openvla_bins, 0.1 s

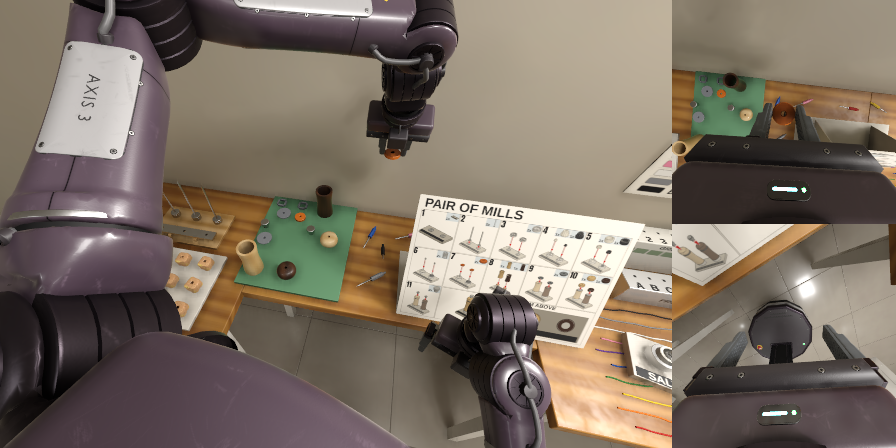R 224 266 547, 0 65 76, 84 41 -36, 110. L 120 -158 599, 8 24 97, 99 13 -11, 33. Base. Head 33 49. Camera 678, 0 -65 -76

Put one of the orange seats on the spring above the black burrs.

128 128 128 128 128 128 255 128 128 128 128 128 128 62 133 116 118 128 128
